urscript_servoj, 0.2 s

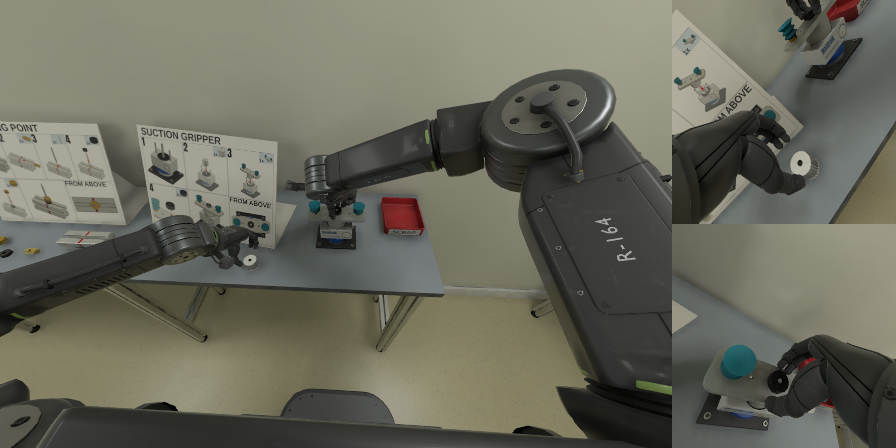R joints 110 2 -123 89 -107 69 -67, 559 24 123, 0 0 -100, 94 -34 0, 38, tips 12 14 104, 20 65 105, 5 65 105, -8 33 55, -17 33 50. L joints 44 75 -62 128 46 -54 44, 446 255 62, 0 0 -100, -96 29 0, 45, tips 13 -10 105, 20 -68 105, 5 -68 106, -8 -34 56, -18 -33 50. Torso joints 707. Base. Head 3 49. Camera 132 6 554, 66 3 -75, 5 -100 0
servoj([1.9188, 0.0356, -2.1535, 1.5512, -1.8591, 1.2030, -1.1781]) # right
rq_move(134) # right
set_thumb([0.012, 0.014, 0.104]) # right
set_index([0.020, 0.065, 0.105]) # right
set_middle([0.005, 0.065, 0.105]) # right
set_ring([-0.008, 0.033, 0.055]) # right
set_little([-0.017, 0.033, 0.050]) # right
servoj([0.7696, 1.3142, -1.0847, 2.2350, 0.8009, -0.9426, 0.7623]) # left
rq_move(112) # left
set_thumb([0.013, -0.010, 0.105]) # left
set_index([0.020, -0.068, 0.105]) # left
set_middle([0.005, -0.068, 0.106]) # left
set_ring([-0.008, -0.034, 0.056]) # left
set_little([-0.018, -0.033, 0.050]) # left
set_torso([0.707])
set_base([0.000, 0.000, 0.0000])
set_head([0.0497, 0.8503])

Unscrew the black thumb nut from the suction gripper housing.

rq_move(153) # right
set_thumb([0.012, 0.019, 0.104]) # right
set_index([0.020, 0.060, 0.105]) # right
set_middle([0.005, 0.060, 0.105]) # right
rq_move(111) # left
set_thumb([0.012, -0.010, 0.105]) # left
set_middle([0.005, -0.067, 0.106]) # left
set_ring([-0.009, -0.034, 0.055]) # left
set_little([-0.018, -0.033, 0.049]) # left
set_head([0.0507, 0.8497])
